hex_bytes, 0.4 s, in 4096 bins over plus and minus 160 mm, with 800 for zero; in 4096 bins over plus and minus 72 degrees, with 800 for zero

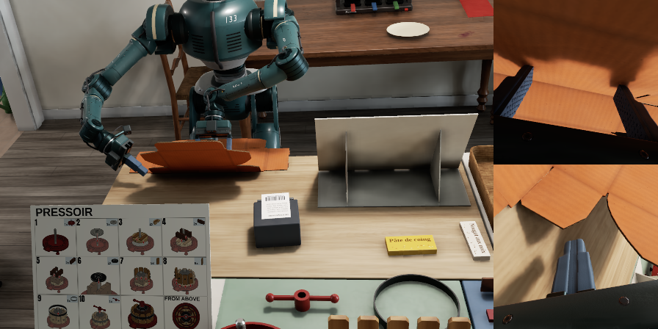R -419 972 1588, 74 56 -36, 51 -83 -25, 0. L -206 1003 1691, -8 69 -72, 99 0 -11, 90. Base. Camera 1021, -5 52 85, 100 9 0

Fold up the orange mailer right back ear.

85A83B8BA8097F080DFFF8008008008008008002D9800800800
